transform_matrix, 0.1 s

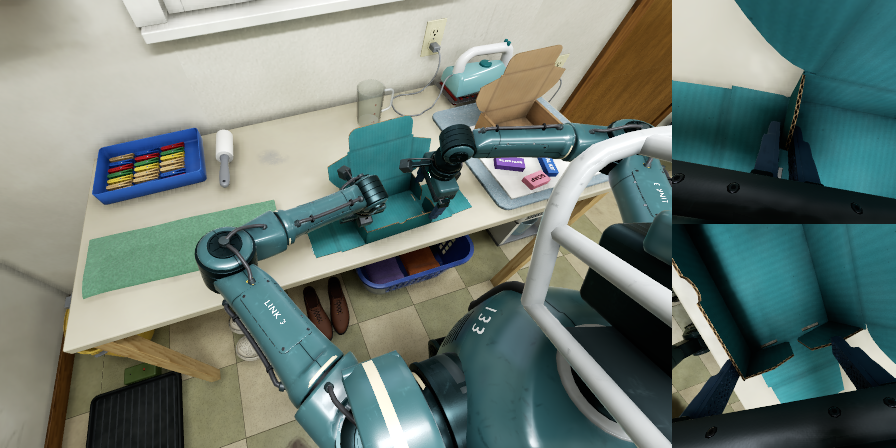R 474 -107 67, 15 -1 -99, 98 -11 15, 102. L 505 82 23, 38 -1 -92, -1 -100 0, 11. Base. Camera 74 258 705, 52 -15 -84, -31 -95 -2
right matrix: 0.109 0.983 0.148 0.474 0.994 -0.110 -0.006 -0.107 0.010 0.148 -0.989 0.067; gripper: 0.102
left matrix: 0.924 -0.007 0.382 0.505 -0.006 -1.000 -0.005 0.082 0.382 0.002 -0.924 0.023; gripper: 0.011
base: 0.000 0.000 0.000

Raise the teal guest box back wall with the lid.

right matrix: 0.105 0.990 0.100 0.472 0.995 -0.104 -0.009 -0.108 0.001 0.100 -0.995 0.052; gripper: 0.091
left matrix: 0.928 -0.008 0.373 0.504 -0.007 -1.000 -0.004 0.082 0.373 0.001 -0.928 0.032; gripper: 0.018
